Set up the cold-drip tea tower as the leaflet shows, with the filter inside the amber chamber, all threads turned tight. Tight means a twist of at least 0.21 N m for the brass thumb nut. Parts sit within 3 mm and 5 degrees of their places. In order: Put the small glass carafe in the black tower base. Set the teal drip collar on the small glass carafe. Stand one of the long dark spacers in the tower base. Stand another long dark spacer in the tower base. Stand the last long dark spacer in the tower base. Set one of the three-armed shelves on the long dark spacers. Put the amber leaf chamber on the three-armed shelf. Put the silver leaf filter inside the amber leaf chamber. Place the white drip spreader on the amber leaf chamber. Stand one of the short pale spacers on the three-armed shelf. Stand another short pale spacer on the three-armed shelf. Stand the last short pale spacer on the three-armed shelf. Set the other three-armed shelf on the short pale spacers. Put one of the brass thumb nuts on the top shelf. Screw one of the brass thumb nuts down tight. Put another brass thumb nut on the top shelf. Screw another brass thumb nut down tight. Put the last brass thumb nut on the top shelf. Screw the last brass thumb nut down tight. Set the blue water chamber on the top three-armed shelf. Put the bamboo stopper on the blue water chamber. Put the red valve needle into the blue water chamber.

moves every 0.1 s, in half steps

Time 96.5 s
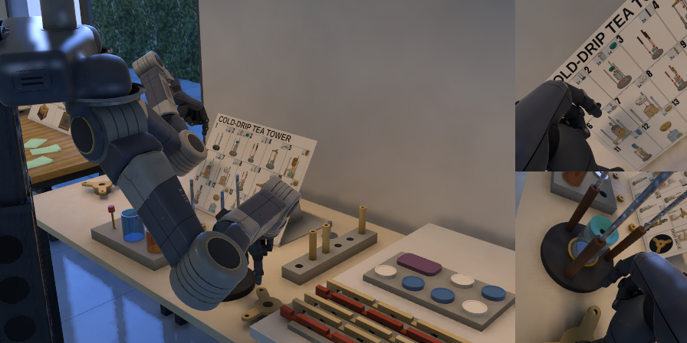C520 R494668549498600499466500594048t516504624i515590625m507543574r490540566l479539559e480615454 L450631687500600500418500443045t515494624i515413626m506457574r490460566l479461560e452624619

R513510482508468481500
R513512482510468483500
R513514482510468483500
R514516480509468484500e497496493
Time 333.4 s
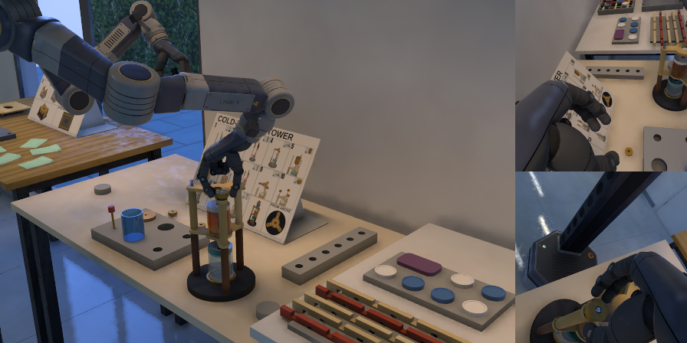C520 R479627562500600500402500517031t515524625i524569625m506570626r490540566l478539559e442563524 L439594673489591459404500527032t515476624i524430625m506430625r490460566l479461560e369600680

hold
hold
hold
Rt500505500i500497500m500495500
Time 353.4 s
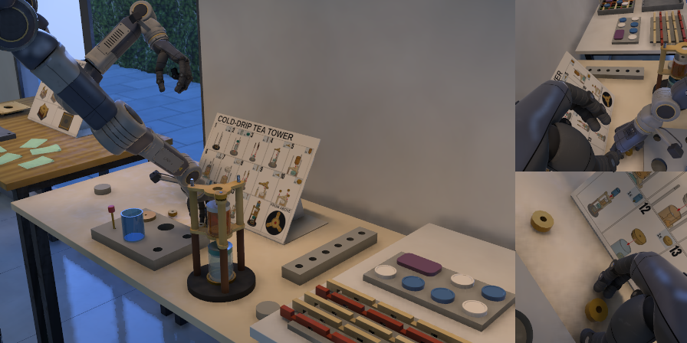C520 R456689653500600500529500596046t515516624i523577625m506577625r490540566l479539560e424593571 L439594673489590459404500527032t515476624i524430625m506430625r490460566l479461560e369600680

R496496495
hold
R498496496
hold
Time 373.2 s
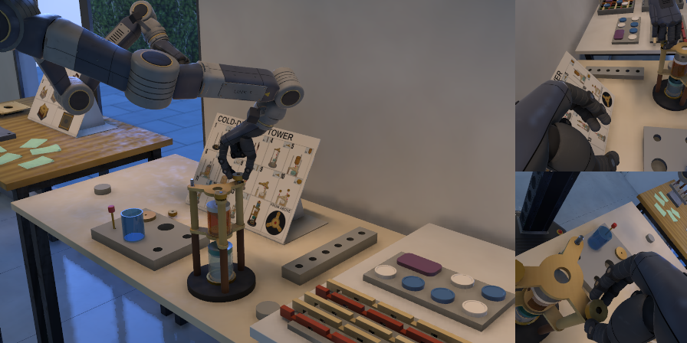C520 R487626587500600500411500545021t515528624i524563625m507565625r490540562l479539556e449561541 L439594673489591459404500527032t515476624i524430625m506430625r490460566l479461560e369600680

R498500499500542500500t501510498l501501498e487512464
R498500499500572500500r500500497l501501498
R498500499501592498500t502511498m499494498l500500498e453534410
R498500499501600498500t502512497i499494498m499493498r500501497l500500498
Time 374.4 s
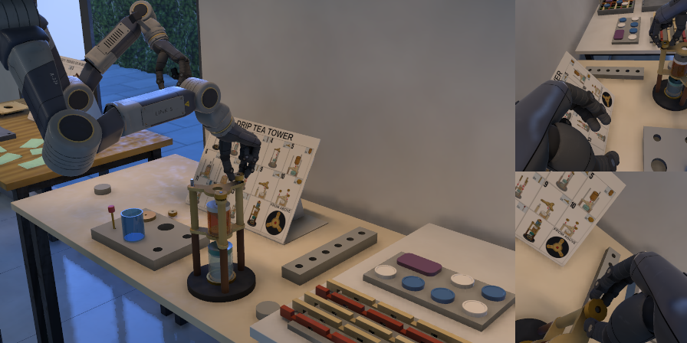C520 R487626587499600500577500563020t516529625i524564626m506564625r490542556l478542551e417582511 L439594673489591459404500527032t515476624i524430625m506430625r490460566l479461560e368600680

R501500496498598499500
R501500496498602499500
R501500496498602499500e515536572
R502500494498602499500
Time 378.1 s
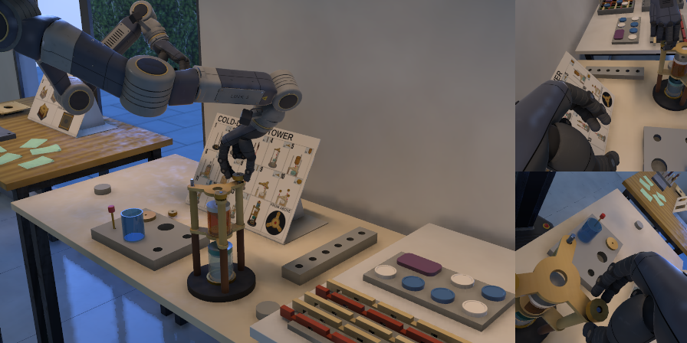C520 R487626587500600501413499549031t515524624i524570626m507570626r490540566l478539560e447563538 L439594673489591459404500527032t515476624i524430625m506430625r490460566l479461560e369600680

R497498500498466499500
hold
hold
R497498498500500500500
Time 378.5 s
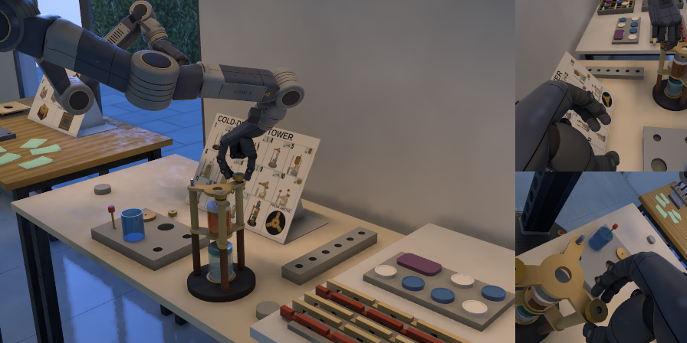C520 R487626587500600500409500542031t515524624i524570626m507570626r490540566l478539560e448561542 L439594673489591459404500527032t515476624i524430625m506430625r490460566l479461560e368600680

hold
Rt500505500i500494500m500494500
hold
Rt500505500i500494500m500494500
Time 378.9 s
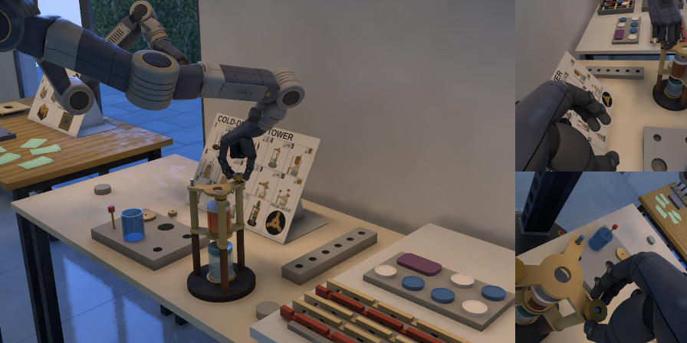C520 R487626587500600500409500542023t515527625i524565626m507566626r490540566l478539560e448561543 L439594673489590459404500527032t515476624i524430625m506430625r490460566l479461560e369600680

R497500498t500505500i500494500m500499499
Rt500500499i500494500
Rt500504499i500498499m499496498
Rt501509497i499497498m499492498r500500498l501501498
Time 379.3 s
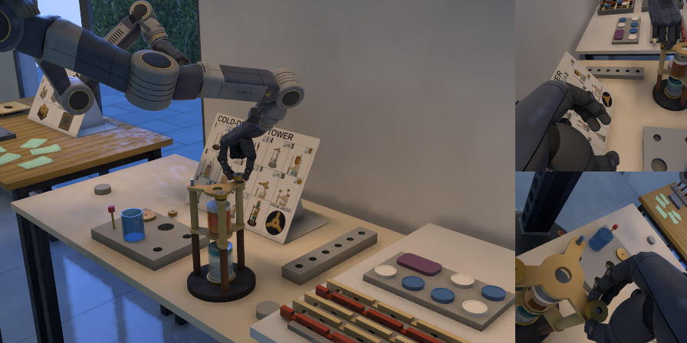C520 R487626587500600500409500542021t515528624i524562626m506566625r490540566l478539560e448561543 L439594673489591459404500527032t515476624i524430625m506430625r490460566l479461560e369600680

Rt501511498i499496498r500500497
R498498499500504500500l501500497
R498498499500518500500r500500497l501500497e496500485
R497500500501536498500r500500497
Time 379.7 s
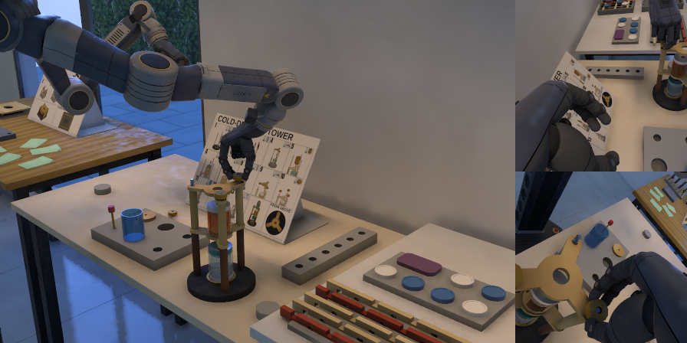C520 R487626587500600500414500550019t515529624i524562625m506565626r490540562l479539556e448562541 L439594673489590459404500527032t515476624i524430625m506430625r490460566l479461560e369600680

R497500498501564498500t501510497l500500498
R498500499500588500500t501511497i499495498m500492497r500500497l500500498e454536416
R498500499500600500500t501513496i498494498m500491497l500500498
R500500497500602500500i498493498r500501497l500501498
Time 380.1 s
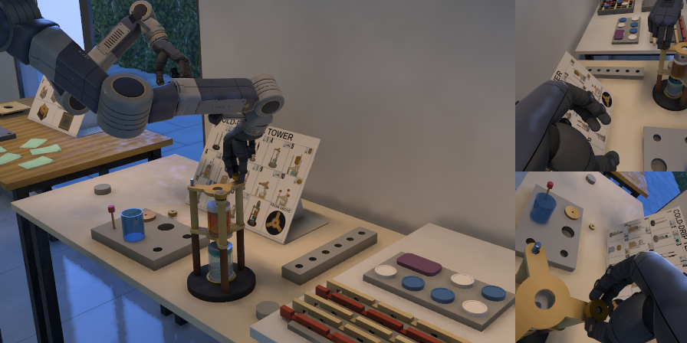C520 R486626587500600500462500593019t515530624i524562625m506565626r490540559l479539554e439569524 L439594673489591459404500527032t515476624i524430625m506430625r490460566l479461560e369600680

R501500498500602500500r500501497l500501498e431538431
R501500498500600500500
R501500498501596498500r500501498l500501499
R502500497501594498500
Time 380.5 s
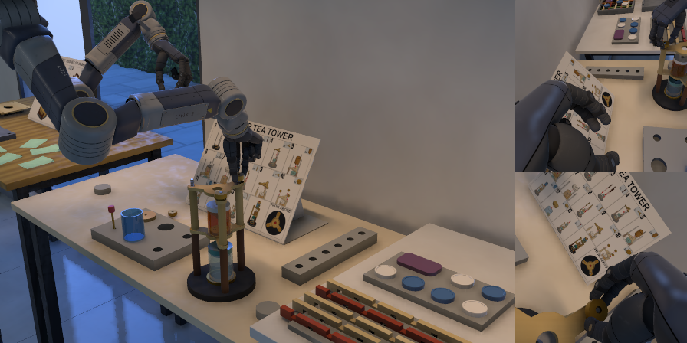C520 R486627587500600500534500594019t516530624i524563625m506565626r490542557l478541552e424577511 L439594673489590459404500527032t515476624i524430625m506430625r490460566l479461560e369600680

R501500496500590500500
R501500496500588500500r499501499l500501499
R501500496500590500500
R501498496498594499500
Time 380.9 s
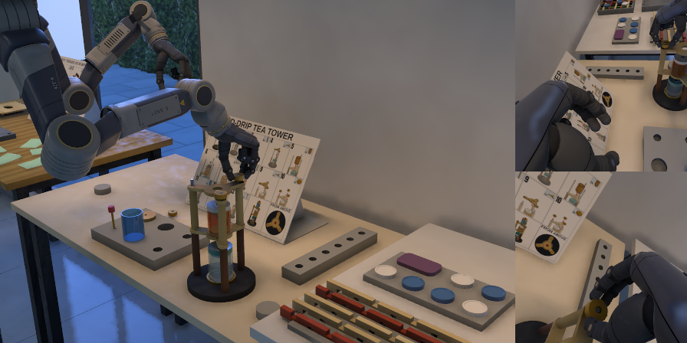C520 R487626588499600501585500552019t517530624i524563625m506565626r490542556l478542551e416585512 L439594673489590459404500527032t515476624i524430625m506430625r490460566l479461560e369600680

R501498496498598499500t498513497r500501500e497542556
R502500494498600499500
R502498494500602500500e528522574
R500498493500602500500
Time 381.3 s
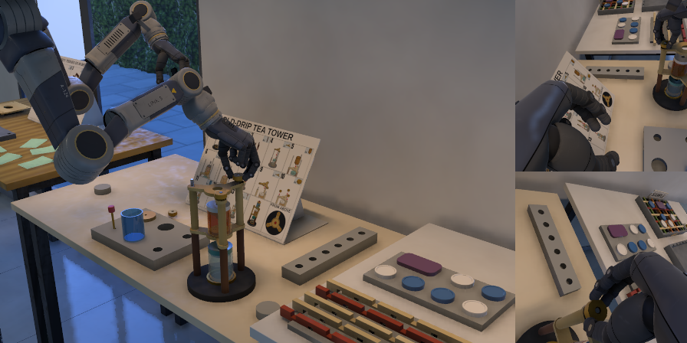C520 R487626588500600501598501479019t516529625i524562625m506564626r490543556l478542551e417593526 L439594674489591459404500527032t515476624i524430625m506430625r490460566l479461560e369600680

R500500493497602500500
R500500493497602500500e554488583
R497498493498578499500
R497498493500538500500
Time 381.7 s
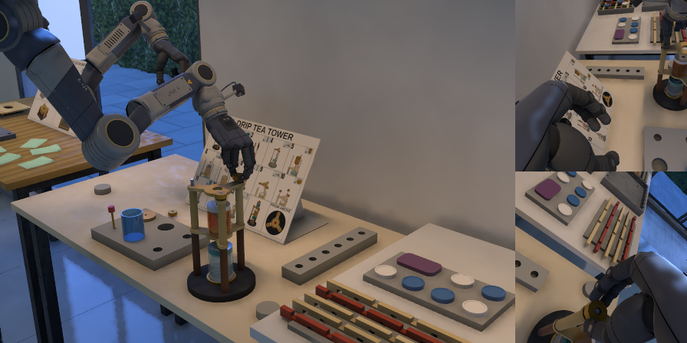C520 R487626587501600500567500426019t516528625i523561625m506563626r490543556l478542551e426592542 L439594674489590459404500527032t515476624i524430625m506430625r490460566l479461560e369600680

Rt498515495i499495498m500494497
R497498493499500502500
hold
hold
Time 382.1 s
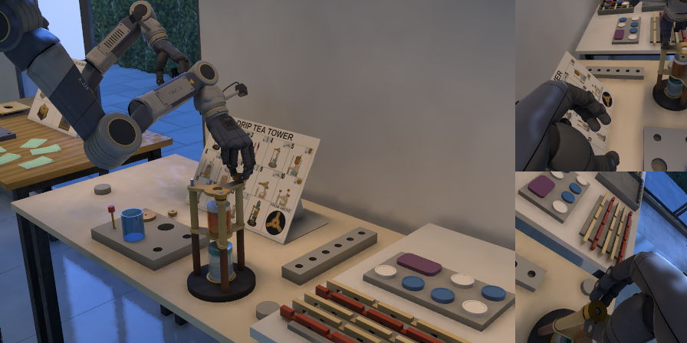C520 R487626587500600500565500424019t516528624i523562625m507563625r490543556l478542551e427592543 L439594673489590459404500527032t515476624i524430625m506430625r490460566l479461560e368600680

R497498498500500500500
hold
R498498496
hold
R498498496500496500500t498509498i500497499m500496499
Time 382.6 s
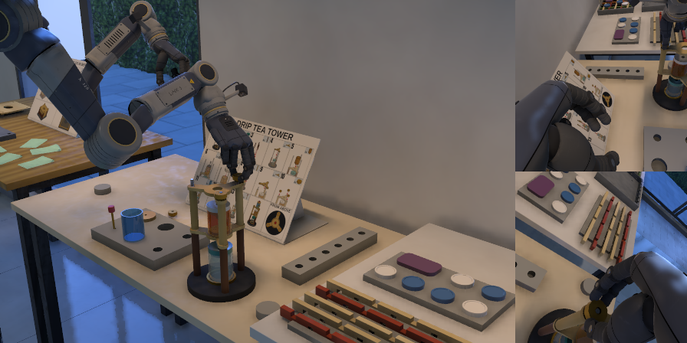C520 R487626588501600500565500424019t516529624i523562625m507564625r490543556l478542551e427592543 L439594673489590459404500527032t515476624i524430625m506430625r490460566l479461560e369600680

R497498493500490500500t500501500i500499500m500499500
R497498493499472502500t500499500i500501500m500501500
R499500494499436502500t499498500i500503500m500503500
R498500496500406500500t499498500i500504500m500505500e457508423
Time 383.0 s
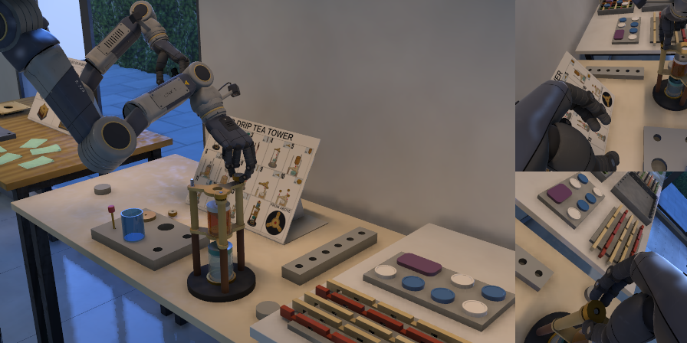C520 R487626587500600500581500441024t517525625i524563625m507565625r490543556l478542551e423593538 L439594673489590459404500527032t515476624i524430625m506430625r490460566l479461560e369600680

R498500496500396500500t499498499i500504500m500505500
R498500499500394500500e459492419
R498500503501392498500i500503500r500499502l500499501
R498498503501394498500t499500500r500500504l501497503
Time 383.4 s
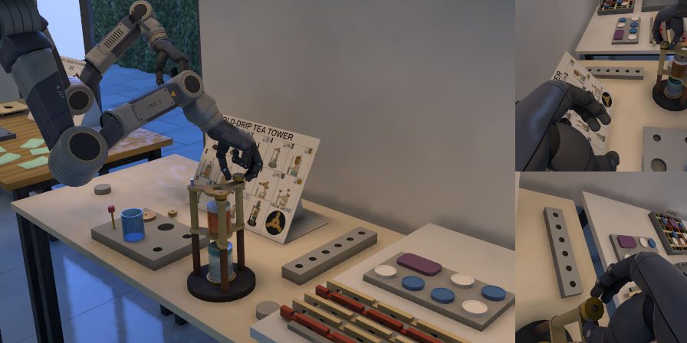C520 R487627586500600499599500514030t516523624i524567625m507570625r490543556l478542551e414592521 L439594673489591459404500527032t515476624i524430625m506430625r490460566l479461560e369600680

R498496503503398500500r500499505l500499504e509446433
R497498500502402501500i500501500r500497505l501499503
R497498498501406498500r500497504l501499506
R497496500503408500500r500498503
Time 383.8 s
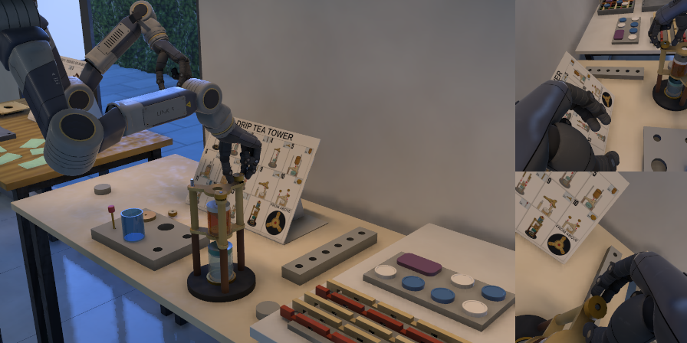C520 R487627587499600498564502577031t515524624i524569625m507570625r490540562l478539556e418580510 L439594673489591459404500527032t515476624i524430625m506430625r490460566l479461560e369600680

R499496502503408500500r500500502
R500494503504406498500r500500502
R499496502503402500500
R497496500503400500500r500500501
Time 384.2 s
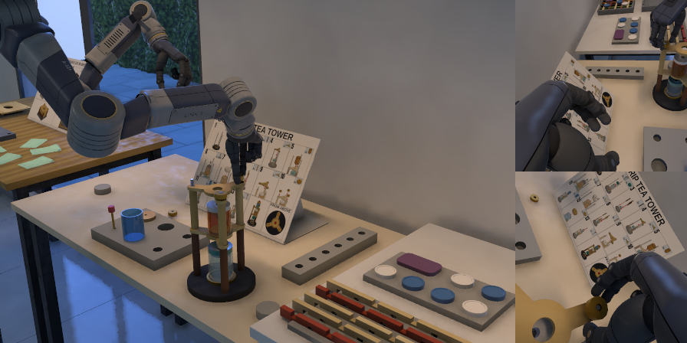C520 R487627587500600499498501600031t515524624i524569625m507570625r490540565l479539559e430573514 L439594673489591459404500527032t515476624i524430625m506430625r490460566l479461560e369600680

R497496500501398498500r500501501
R497498500500396500500e574450585
R497498500500396500500
R497498500498398499500
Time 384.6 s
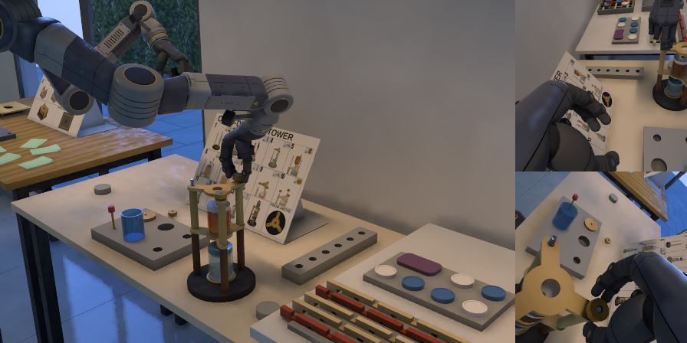C520 R487627587500600501429500570031t515524624i524569625m507570625r490540566l479539559e444564532 L439594673489591459404500527032t515476624i524430625m506430625r490460566l479461560e369600680

R497498500498424499500
R497498500500466500500
hold
hold
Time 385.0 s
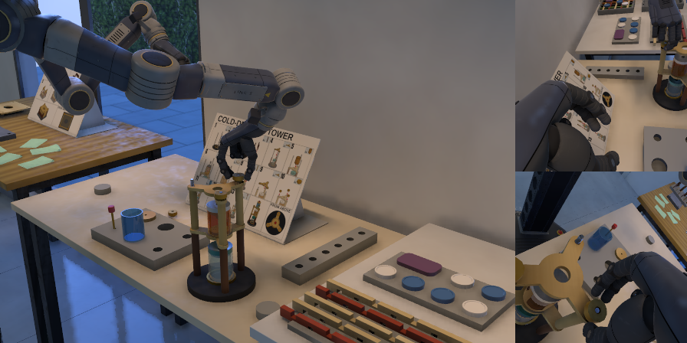C520 R487626587500600501409499542031t515524624i524569625m507570625r490540566l479539559e449561542 L439594673489591459404500527032t515476624i524430625m506430625r490460566l479461560e369600680

hold
hold
R497498500t500505500i500496500m499495500
hold
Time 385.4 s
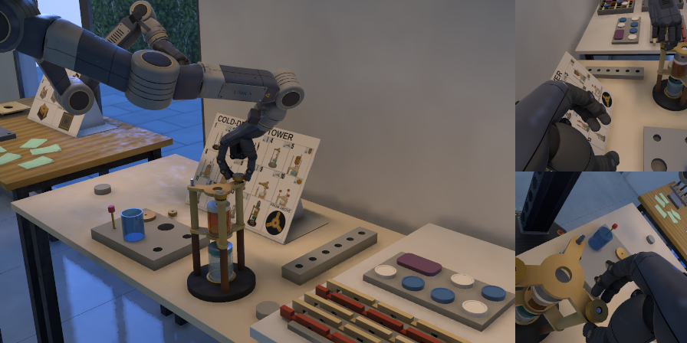C520 R487627587500600501409500542029t515524624i524569625m507569625r490540566l479539559e449561542 L439594673489591459404500527032t515476624i524430625m506430625r490460566l479461560e369600680

Ri500496500m500495500
Rt500499500i500496500m500495500
Ri500496500m500499500
Ri500495500
Rt500504499i499499499m500497498
Rt501510498i499497499m500494498r500500498l500501498
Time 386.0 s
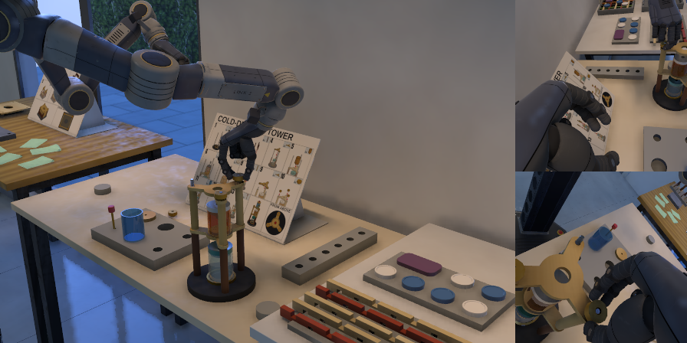C520 R487626587500600500409500542023t515526624i524563626m506565626r490540566l479539559e448561542 L439594673489591459404500527032t515476624i524430625m506430625r490460566l479461560e369600680

R498500499500502500500t501509498r500500497l501500497
R498500499500516500500t501509498i499496499l501500497
R497500498500536500500t501509498i499495499m500494498r500500497l501500497e488508465
R497500498500566500500r500500497
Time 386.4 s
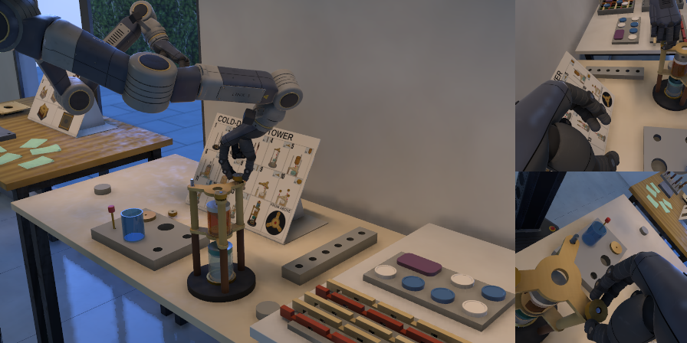C520 R487627587500600500416500554021t515528624i523563625m506564626r490540563l479539556e447562538 L439594673489590459404500527032t515476624i524430625m506430625r490460566l479461560e369600680

R498500499500590500500t501510498m500493498l500500498
R500500497500600500500t502512497i499494498m500493497r500500497l500500498e441540411
R500500497501602498500t502513497m499492497l500500498
R500500497501602498500r500501497l500501498
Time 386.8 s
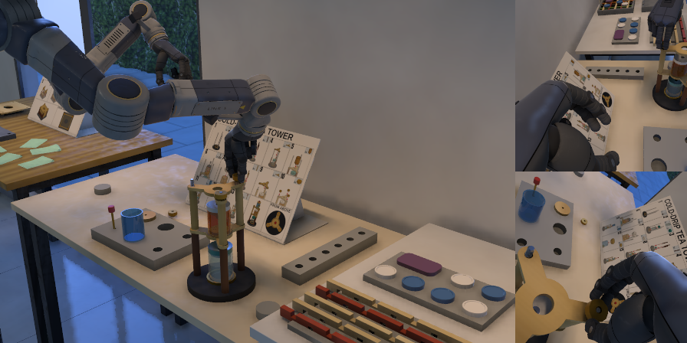C520 R487627587500600500471500596020t515529624i523564625m506564626r490540559l479539554e435570519 L439594673489591459404500527032t515476624i524430625m506430625r490460566l479461560e369600680

R501500498500600500500i499493498l500501498e434530441
R501500498500598500500r500501498
R500500497501594498500e445532473
R500500497501590498500e448548497
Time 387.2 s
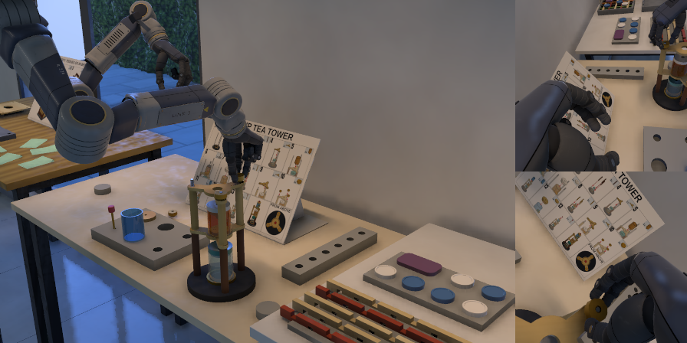C520 R487627587500600500542500591020t515529624i524564625m506564625r490541557l479540552e422577509 L439594673489590459404500527032t515476624i524430625m506430625r490460566l479461560e369600680

R500498497500588500500t501512497r499501499l500501499
R501498496500592500500
R501500496500598500500
R501498496498600499500
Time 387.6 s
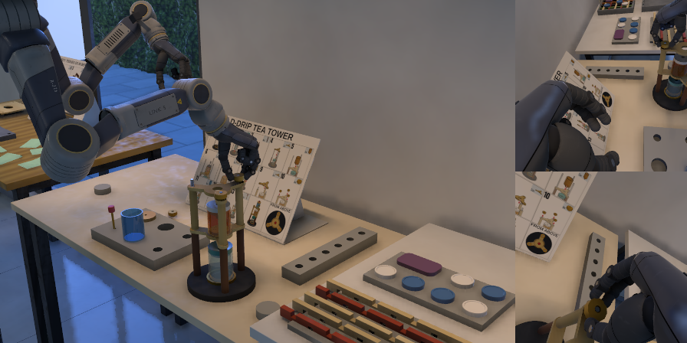C520 R487627587499600501591500543020t516529624i524564625m506563625r490542556l478541551e414588515 L439594673489590459404500527032t515476624i524430625m506430625r490460566l479461560e369600680

R501498496498602499500
R501498496498602499500e527522576
R501498496498602499500t499512497r500501499l500501500
R501500496498602499500t499511497i499493498m500495498e553494577
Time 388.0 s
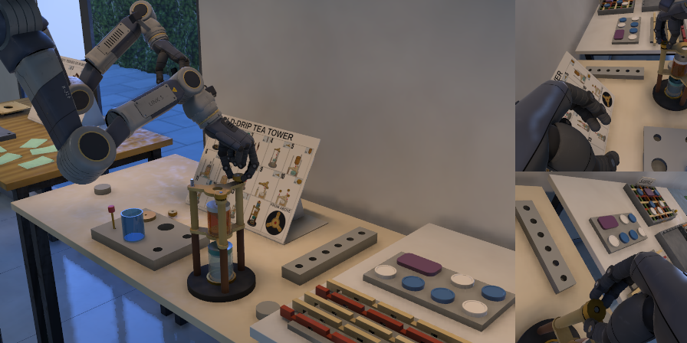C520 R487627587500600501595500468020t516528624i524563625m505562625r490542556l478541551e418594531 L439594673489591459404500527032t515476624i524430625m506430625r490460566l479461560e369600680

R501500496500600500500t499513496i499494498
R501498496500574500500t499514496
R498498496500534500500
Rt501514496
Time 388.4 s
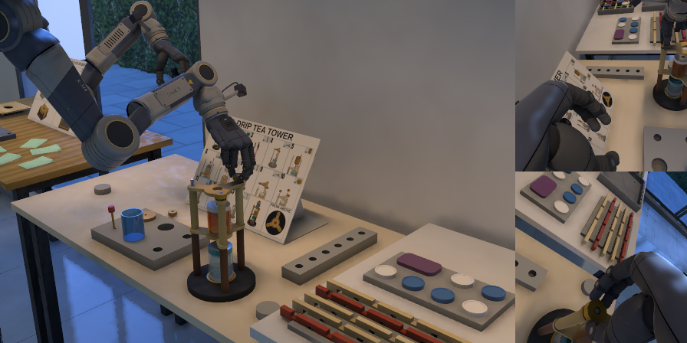C520 R487627587500600501566500425020t514527624i524562625m506562625r490543556l478542551e425593544 L439594674489590459404500527032t515476624i524430625m506430625r490460566l479461560e369600680

R499498494
R497498498500500500500
hold
hold
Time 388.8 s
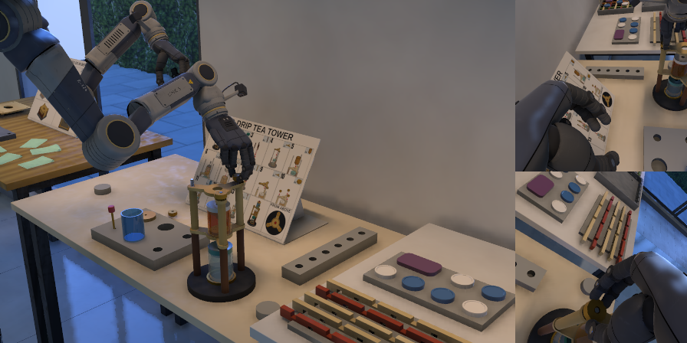C520 R487627587501600501565500424020t514528624i524563625m506562625r490543556l478542551e426593544 L439594673489591459404500527032t515476624i524430625m506430625r490460566l479461560e369600680

hold
hold
R498498499500500500500
hold
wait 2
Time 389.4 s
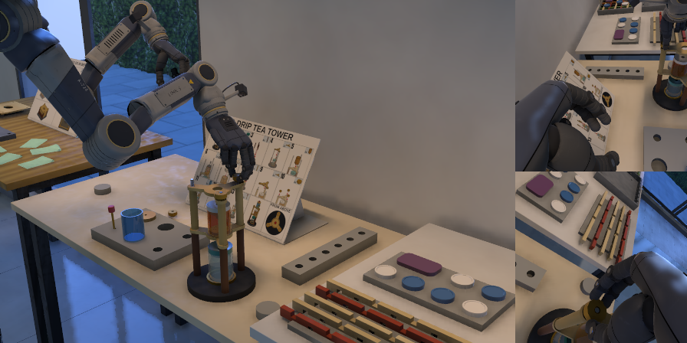C520 R487627587501600500565500424020t514528624i524563625m506562625r490543556l478542551e426592544 L439594673489591459404500527032t515476624i524430625m506430625r490460566l479461560e369600680

R498498496500492500500t501509498i499496499m500496499
R499498494500480500500t500502500i500499500m500499500
R501500496500448500500t500499500i500501500m500501500
R501500496500414500500t499498500i500503500m500503500e460510432
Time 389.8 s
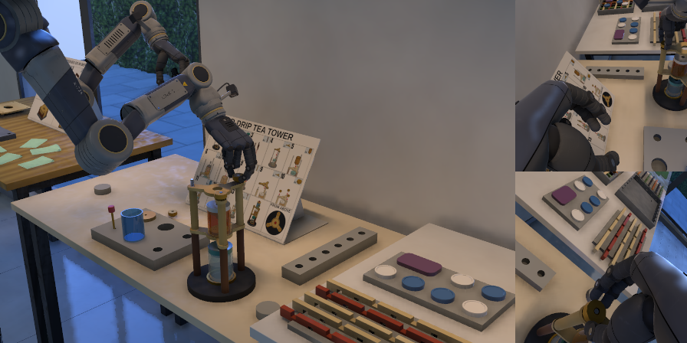C520 R487627587500600500583500445022t514526624i524564625m506562625r490543556l478542551e423594540 L439594673489590459404500527032t515476624i524430625m506430625r490460566l479461560e369600680

R498500496500398500500t499497500i500504500m500505500
R498498499500394500500e454498423
R497498500500394500500t500499499i500502500
R496498502501396498500t501500500i500502500m500503500r500499504l501498503e483472427
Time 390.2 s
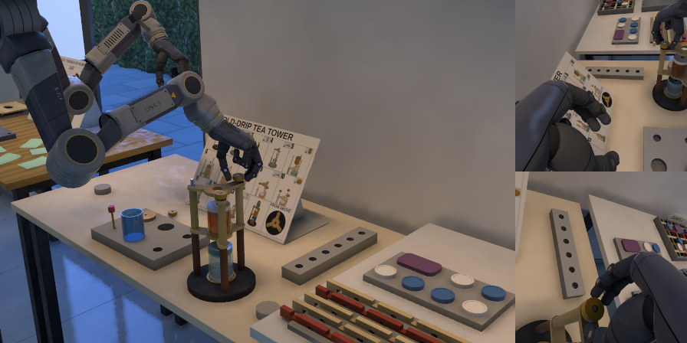C520 R487627587499600499598501519029t514523624i524567625m506567625r490543556l478542551e414593523 L439594673489591459404500527032t515476624i524430625m506430625r490460566l479461560e369600680

R498498503501398498500i500502500r500499503l500499503
R497498500503400500500m501502500r500498507l500499504
R497498500503402500500r500499504l501498504
R498498499503404500500l501498504
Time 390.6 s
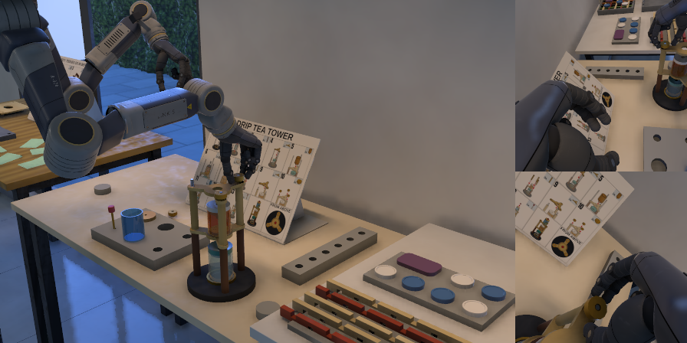C520 R487627587500600499559501581031t514524624i524569625m506569625r490541562l478540556e417583511 L439594673489591459404500527032t515476624i524430625m506430625r490460566l479461560e369600680

R498496499503404500500r500500502l501499504
R499496502503402500500r500500502l500500502
R498496503503400500500r500500502l500500502
R498496503500398500500r500500502
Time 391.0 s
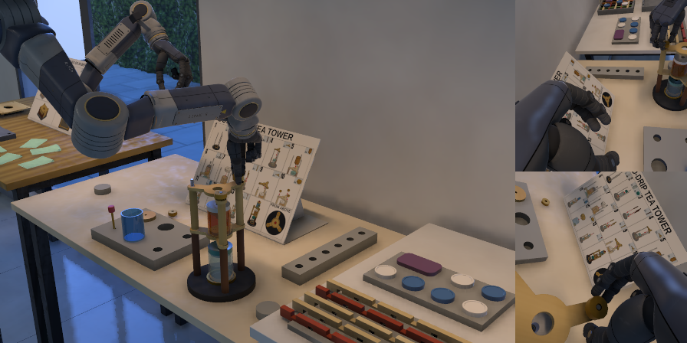C520 R487627587500600500489500599031t514524624i524569625m507569625r490541564l478539559e429575515 L439594673489591459404500527032t515476624i524430625m506430625r490460566l479461560e369600680

R496498502500396500500e578452570
R497498500500396500500
R497498500501398498500
R497498500500398500500
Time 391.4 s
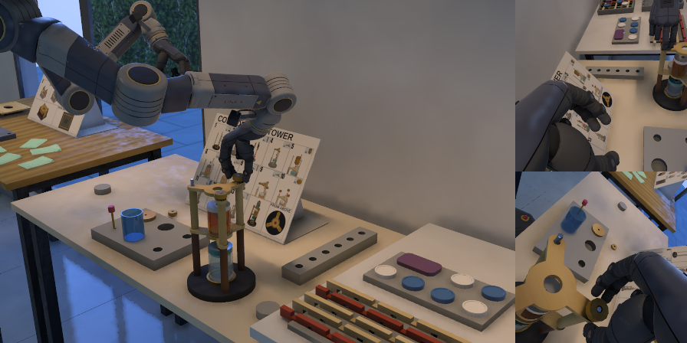C520 R487627587500600501423500563031t514524624i524569625m507569625r490540565l478539559e444566532 L439594673489591459404500527032t515476624i524430625m506430625r490460566l479461560e369600680

R497498500498424499500e537462586
R497496500498466499500
hold
hold
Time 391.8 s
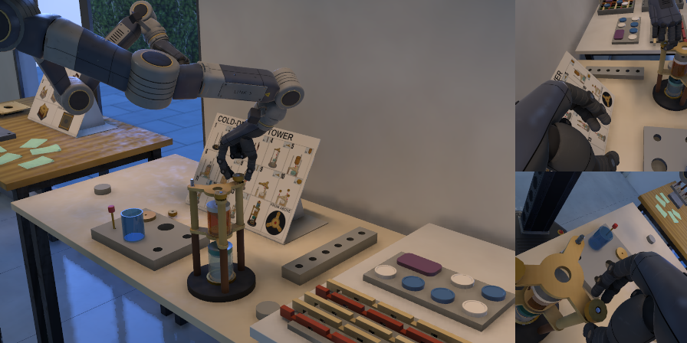C520 R487626587500600500409500542031t514524624i524569625m507569625r490540565l478539559e448561542 L439594673489591459404500527032t515476624i524430625m506430625r490460566l479461560e368600680

R497500498500500500500
hold
Rt501505500i500496500m500495500
hold
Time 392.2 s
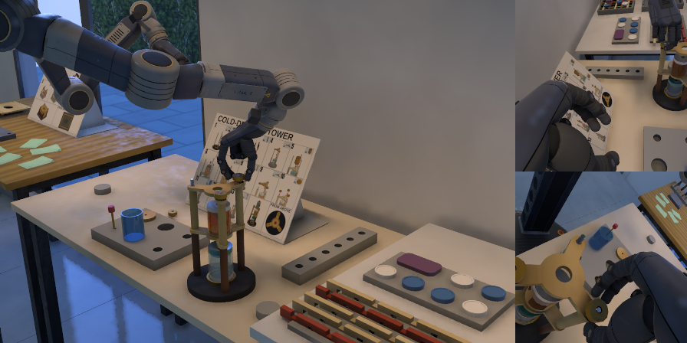C520 R487627587500600500409500542027t515526624i524568625m507567625r490540565l478539559e448561542 L439594673489591459404500527032t515476624i524430625m506430625r490460566l479461560e368600680

Rt500505500i500496500m500495500
Rt500505500i500495500m499500500
Rt500499500
Rt500499500i500495500
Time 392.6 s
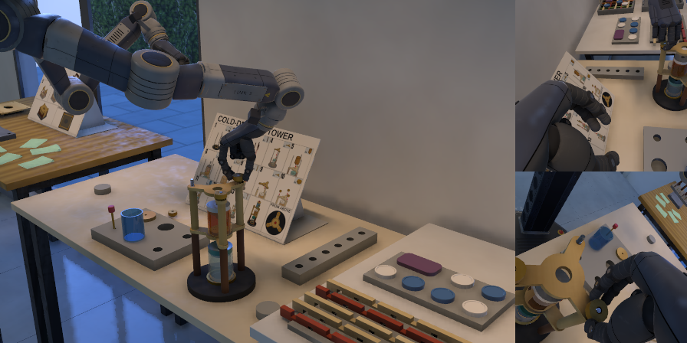C520 R487627587500600500409500542022t515528625i524563626m506567626r490540565l478539559e448561542 L439594673489591459404500527032t515476624i524430625m506430625r490460566l479461560e368600680

Rt500504499i500499500m500497499
Rt501510498i499497499m500495499r500500499l501500499
R498498499500504500500r500500497l501500497
R498500499500516500500t501508498
R497500500500536500500t501508498i499496499m500495498r500500497
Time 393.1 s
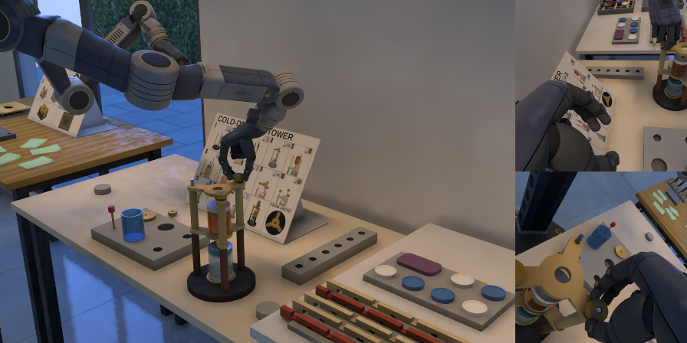C520 R487627587500600500412500547020t515530624i524563626m506566626r490540563l479539557e448561541 L439594673489591459404500527032t515476624i524430625m506430625r490460566l479461560e368600680

R497500500500568500500t501510497i499495498m500494497r500500497l501501497
R498500499501594498500t501511497i499494498m500493497e450540408
R498500499501606498500t500512497r500500497
R498500499500608500500t500513497i499493498r500501497l500500498e429544417
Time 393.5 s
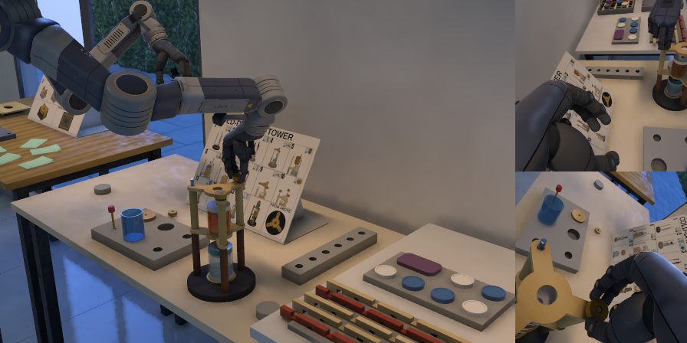C520 R487627587500600500456500590019t515530624i524563625m506566625r490540560l479540554e438570523 L439594673489591459404500527032t515476624i524430625m506430625r490460566l479461560e368600680

R501498498500608500500t500513496m500492497l500500498
R501500498500606500500r500501498l500500498
R501500498501600498500r500501498l500501498e430546470
R502500497501596498500
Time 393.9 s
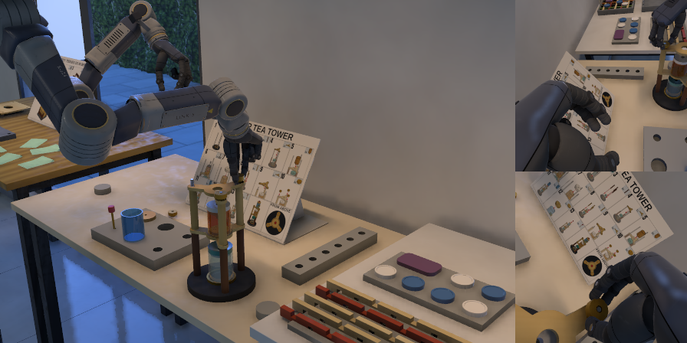C520 R486627587500600500533500594019t515530624i524563625m506566625r490541557l479540552e422579512 L439594673489590459404500527032t515476624i524430625m506430625r490460566l479461560e369600680

R502500497500594500500e453544504
R502500497500592500500r499501499l500501499
R502498497500596500500
R503498495498602499500
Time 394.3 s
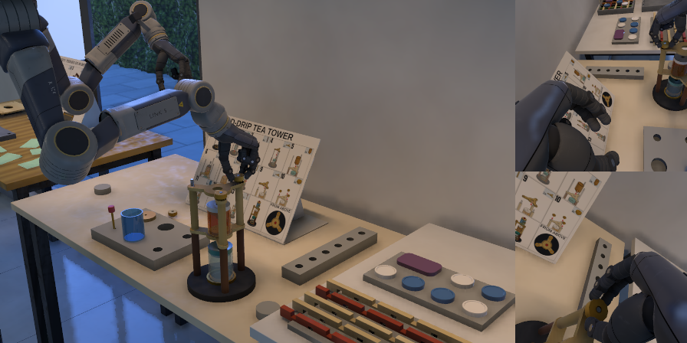C520 R487627588499600501586500551019t515530624i524563625m506565625r490542556l478542551e413589516 L439594673489590459404500527032t515476624i524430625m506430625r490460566l479461560e369600680

R502498494498608499500
R502498494498608499500e525522575
R503498492497608500500
R501498491497608500500e557492578
